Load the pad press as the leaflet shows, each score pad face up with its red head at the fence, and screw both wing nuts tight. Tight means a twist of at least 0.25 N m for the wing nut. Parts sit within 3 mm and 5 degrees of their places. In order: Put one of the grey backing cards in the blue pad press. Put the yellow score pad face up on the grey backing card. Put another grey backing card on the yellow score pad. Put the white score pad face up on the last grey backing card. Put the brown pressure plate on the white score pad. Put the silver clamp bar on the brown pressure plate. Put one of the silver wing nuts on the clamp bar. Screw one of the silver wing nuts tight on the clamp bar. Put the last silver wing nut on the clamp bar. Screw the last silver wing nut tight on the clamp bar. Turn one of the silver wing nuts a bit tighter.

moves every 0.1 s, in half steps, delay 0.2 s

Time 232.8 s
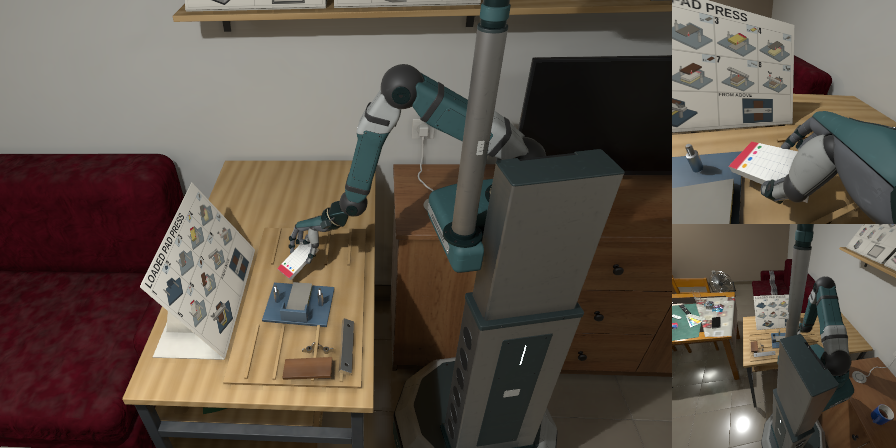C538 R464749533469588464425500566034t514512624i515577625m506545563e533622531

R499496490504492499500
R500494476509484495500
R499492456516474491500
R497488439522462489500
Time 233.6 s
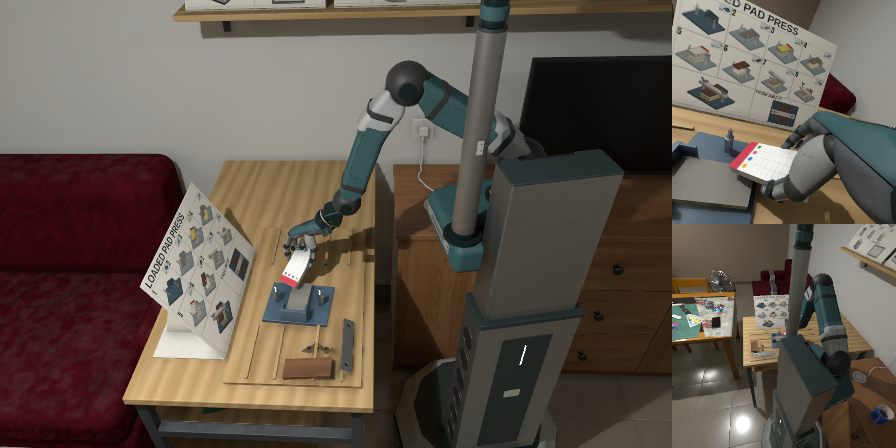C538 R464746519488597477407497536034t514512624i515577625m506545563e536617521

R501490446518466493500
R500494463512478495500
R500496479
R501498492500498500500
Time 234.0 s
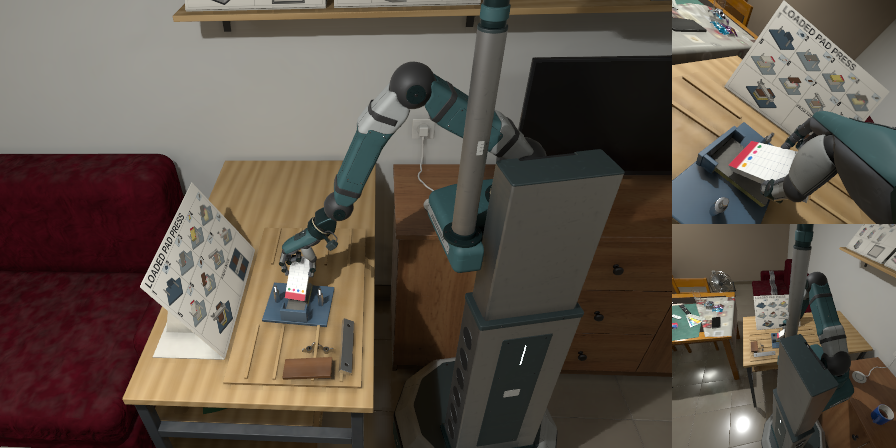C538 R464744507499600490400499508034t515512624i515577625m506545563e537615516

hold
R502500499
hold
R501504502
R503506503
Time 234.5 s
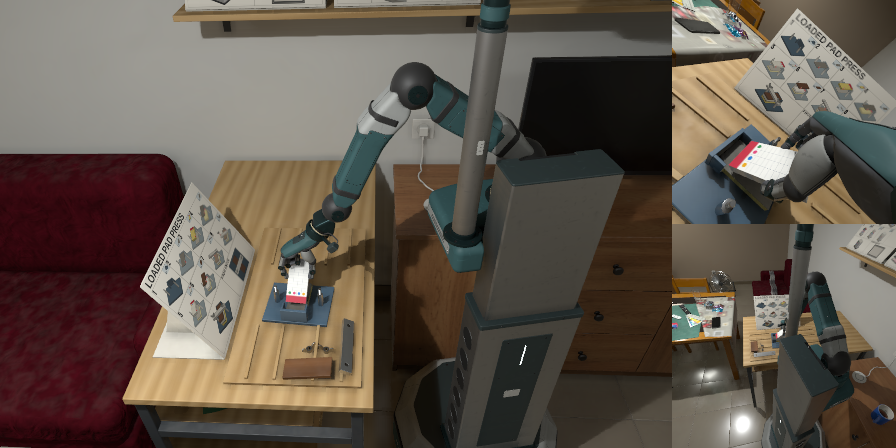C538 R464744505500600492400500503034t515512624i515577625m506545563e537615515

R502512506501500502500
R502518511
R502524517503500500500
R500526518503500500500
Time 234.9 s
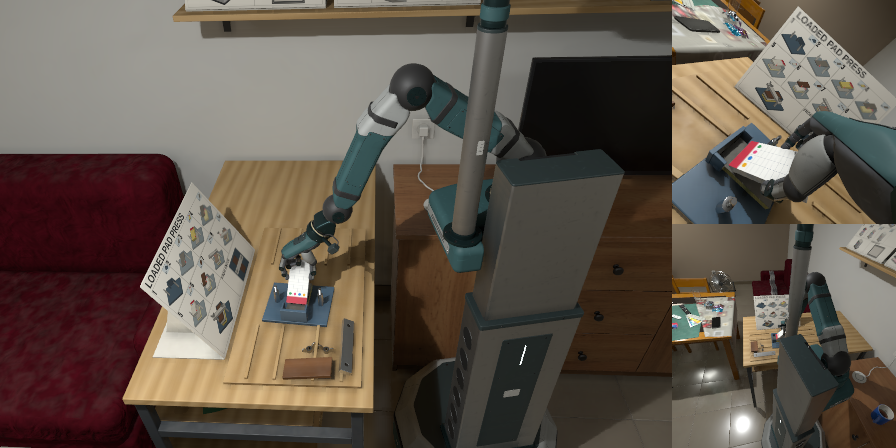C538 R465746506499600493400499503034t515512624i515577625m506545563e536617515

R500528516
R499530514503500500500
R499526511
R499520508501500502500
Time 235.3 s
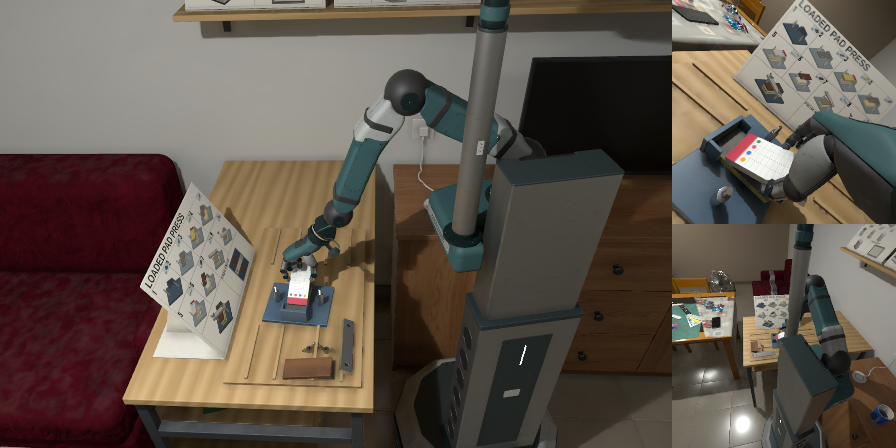C538 R465752509499600494400500503033t515512624i515577625m506545563e533622517

R501504504
R501488504
R500480503
R501482502t499515499
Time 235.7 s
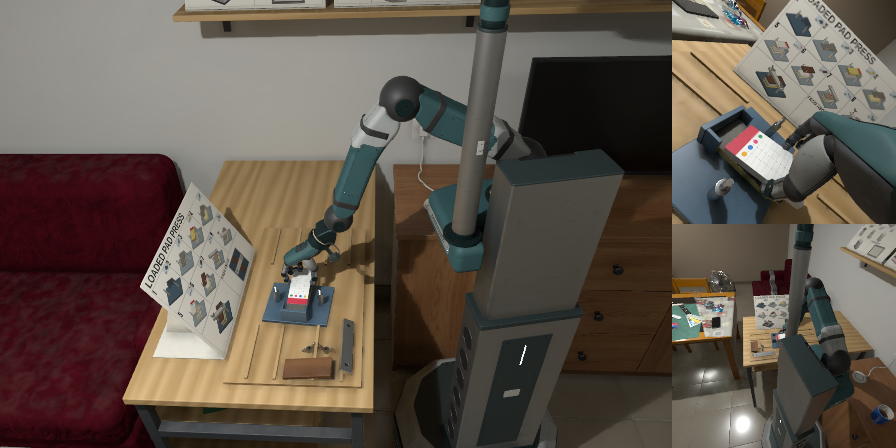C538 R464755510499600495400499503033t515512624i515577625m506545563e532622517

R501490502
hold
Rt501516498
hold
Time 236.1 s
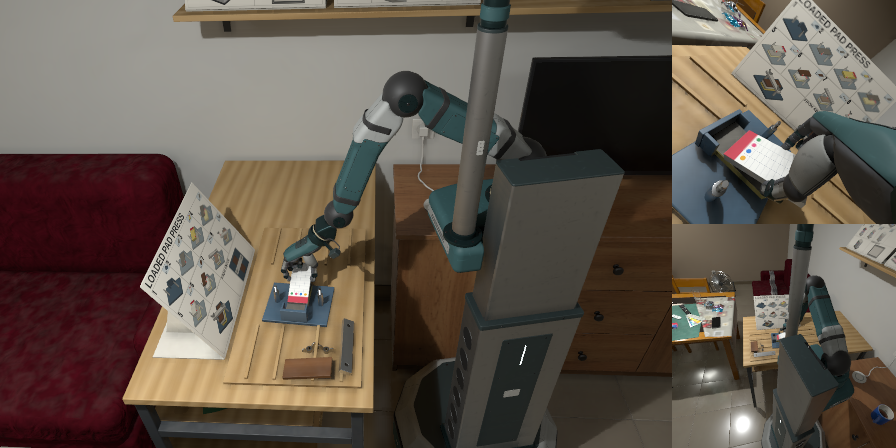C538 R465752511499600495400499503034t514512625i515577625m506545563e533621517

hold
hold
R500496497497502500500
R499494496496504498500
R499494493496506498500
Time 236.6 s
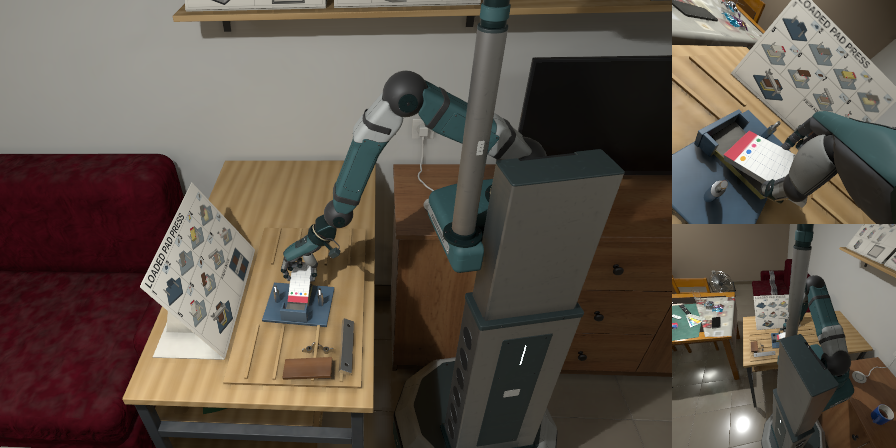C538 R464752511499600495400499504033t514512624i515577625m506545563e533621517

R499494493496506498500
R499496496497504500500
hold
R502498499
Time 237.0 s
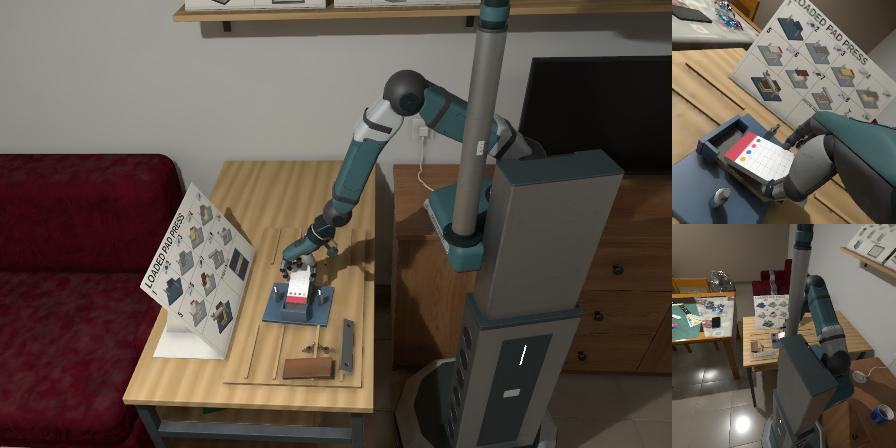C538 R464751509500600492400500507033t514512624i515577625m506545563e534620517

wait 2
R501502502497504500500
R503502503496508501500
R505504503493510501500
R505504503493510501500
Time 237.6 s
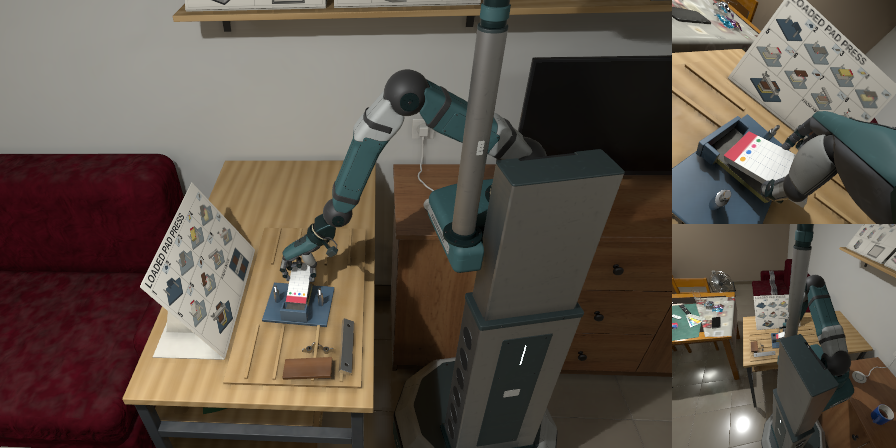C538 R464751509499600490400500510033t514512624i515577625m506545563e534620517

R503504497494508500500
R501502492496504501500
R501500492
hold
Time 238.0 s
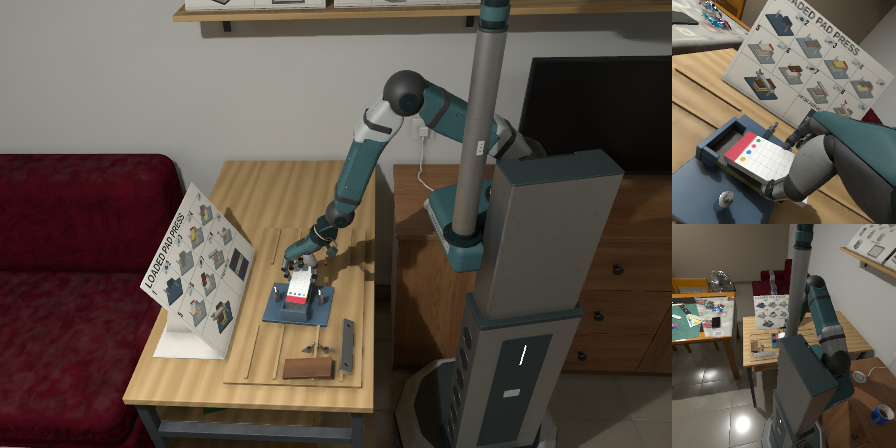C538 R465752509498599486401500515033t514512624i515577625m506545563e533620517

R503498497
R506500498
R503500495500498500500
R499498493502496499500
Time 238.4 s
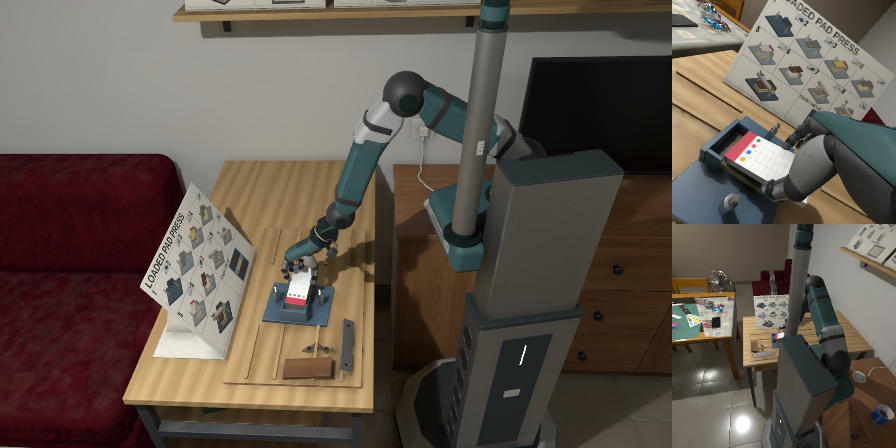C538 R465752508498599485401500516033t514512624i515577625m506545563e533621517

R494496490504494499500
R491496484504490499500
R491500481504490499500
R493504482503492500500
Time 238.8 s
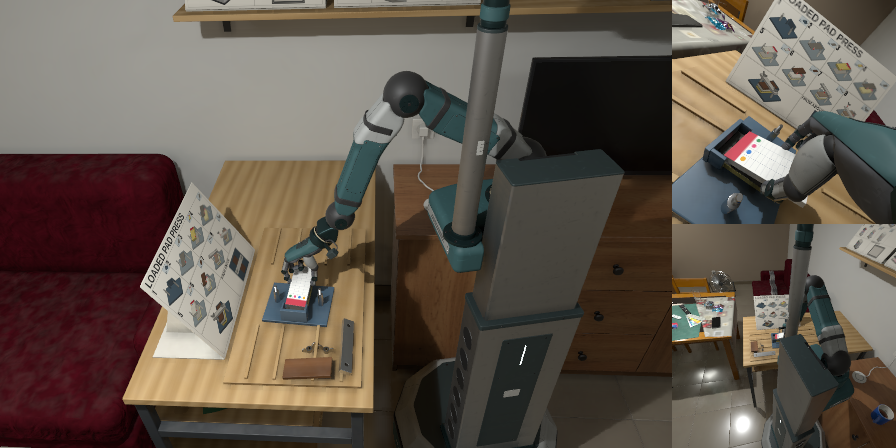C538 R465751507498599486401500513033t515512624i515577625m506545563e533620516

R498512491
R499522498
R500526503
R500526503
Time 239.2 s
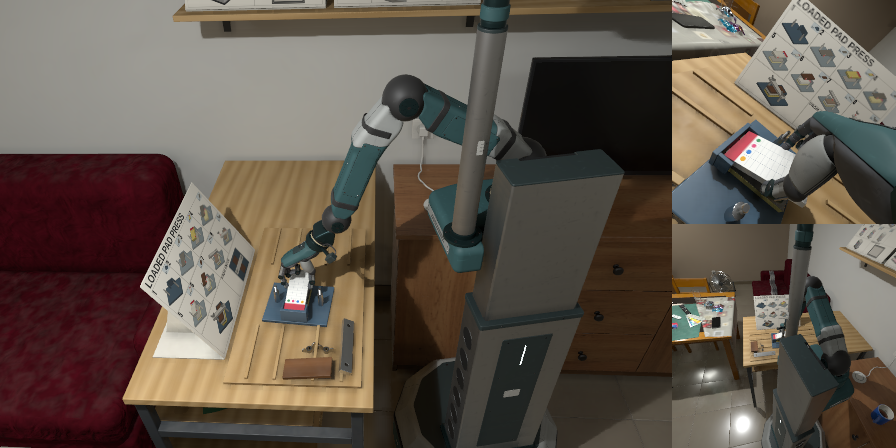C538 R464753504499599489400500508034t515512624i515577625m506545563e532623514

R500522500
R500514497
hold
hold
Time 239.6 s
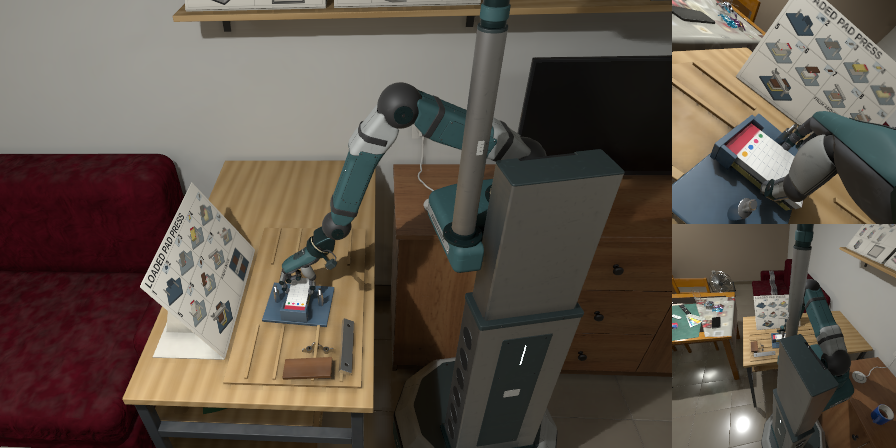C538 R463758504499599489400500508033t515512624i515577625m506545563e530626514

Rt502515499
hold
Rt502512499i502489499
Rt500504500i500496500
Rt500499500i500501500
Rt500497500i500503500
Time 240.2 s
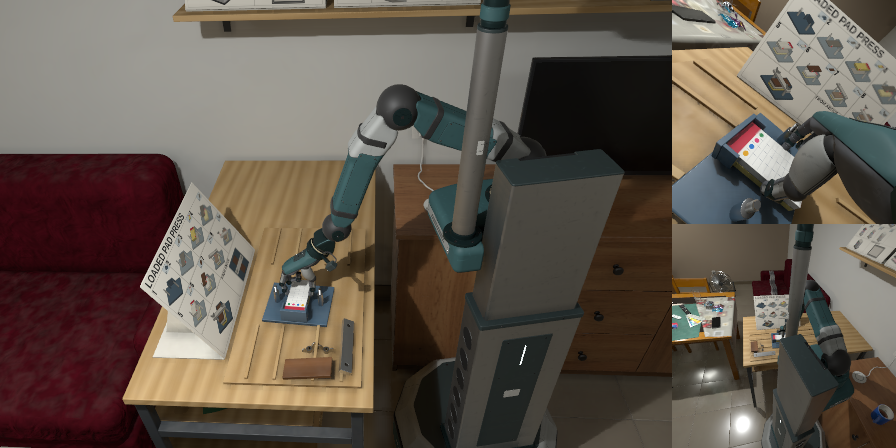C538 R463759504499599489400500508035t514511625i515578625m506545563e530627514

Rt500495500i500505500
Ri500507500m500499505
Rt500499500i500505500m500499506
Rt501501500m500500507
Rm500500506
